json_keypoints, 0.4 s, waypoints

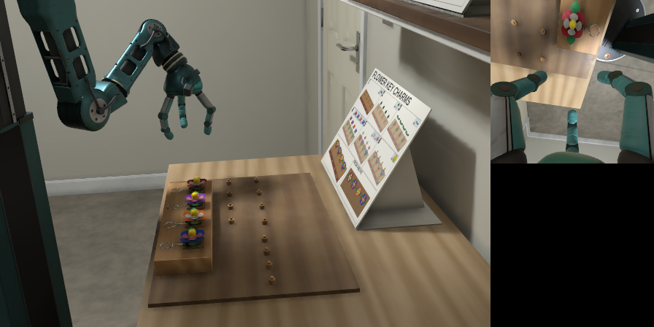R 255 272 169, 0 0 -100, -100 7 0, 90, tips 0 -54 153, 46 27 152, -46 27 152. Base. Camera 707 -1031 592, -21 91 -36, 98 21 -5
{"arm": {"points": [254.9, 271.9, 288.6, 310.4, 268.3, 168.9, 200.4, 275.8, 168.4], "thumb": [0.0, -53.7, 152.6], "index": [46.1, 26.6, 152.1], "middle": [-46.2, 26.6, 152.3]}, "base": [0.0, 0.0, 0.000]}

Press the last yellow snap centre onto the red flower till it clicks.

{"arm": {"points": [254.2, 273.0, 288.8, 309.6, 269.7, 168.9, 199.6, 277.3, 168.6], "thumb": [0.0, -53.1, 152.3], "index": [45.7, 26.5, 152.3], "middle": [-45.7, 26.5, 152.5]}}
